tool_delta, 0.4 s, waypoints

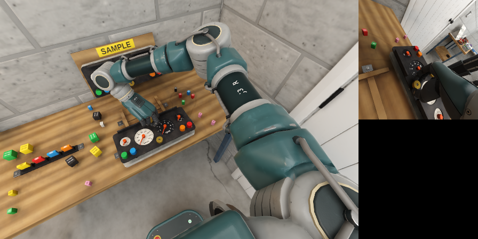R -121 522 358, 0 100 0, 90 0 -44, 18, tips 15 32 124, 24 64 125, 6 65 125, -10 40 62, -21 39 56. Base. Camera 588, 0 82 57, 100 0 0

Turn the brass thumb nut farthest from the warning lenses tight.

R501500501500500578485t501510497i499494498m500495498r500500496l500500497 B500500500
